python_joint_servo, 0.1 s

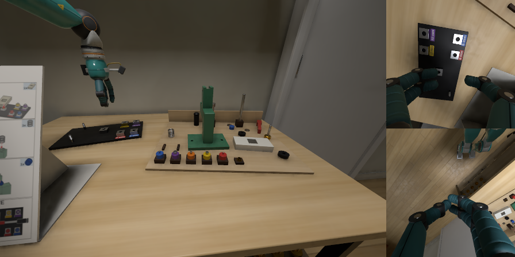R joints 98 92 -53 126 119 -102 -28, 332 -272 336, 0 1 -100, 0 100 1, 0, tips 0 -7 145, 12 3 146, -12 3 146. L joints 85 108 -95 91 -72 68 -123, 365 587 136, -1 -1 -100, -50 -87 1, 45, tips 0 33 130, 12 -29 130, -12 -29 130. Torso joints 466. Base. Head 37 26. Camera 181 55 265, 72 54 -44, 60 -80 0
right.servo_j([1.715, 1.599, -0.933, 2.194, 2.069, -1.775, -0.486])
right.gripper.move(0.000)
right.move_thumb(0.000, -0.007, 0.145)
right.move_index(0.012, 0.003, 0.146)
right.move_middle(-0.012, 0.003, 0.146)
left.servo_j([1.484, 1.878, -1.664, 1.589, -1.253, 1.182, -2.143])
left.gripper.move(0.045)
left.move_thumb(0.000, 0.033, 0.130)
left.move_index(0.012, -0.029, 0.130)
left.move_middle(-0.012, -0.029, 0.130)
torso.move(0.466)
base.move(0.000, 0.000, 0.000)
head.move(0.644, 0.454)

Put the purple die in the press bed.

right.move_thumb(0.000, -0.006, 0.145)
right.move_index(0.012, 0.002, 0.146)
right.move_middle(-0.012, 0.002, 0.146)
left.servo_j([1.385, 1.852, -1.715, 1.492, -1.190, 1.066, -2.344])
left.gripper.move(0.035)
left.move_thumb(0.000, 0.026, 0.129)
left.move_index(0.012, -0.022, 0.128)
left.move_middle(-0.012, -0.022, 0.128)
